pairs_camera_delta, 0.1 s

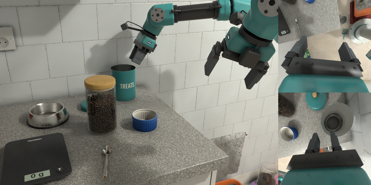R -14 -137 1063, -47 85 24, -25 -39 88, 33. L 213 -44 618, -27 70 66, 95 30 7, 94. Camera 1374, 0 -92 -38

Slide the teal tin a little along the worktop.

R: position x=-20 y=+12 z=-2 rotation rx=-1.1 ry=+1.8 rz=+0.9 | L: position x=+0 y=+0 z=+0 rotation rx=+0.0 ry=+0.0 rz=+0.0
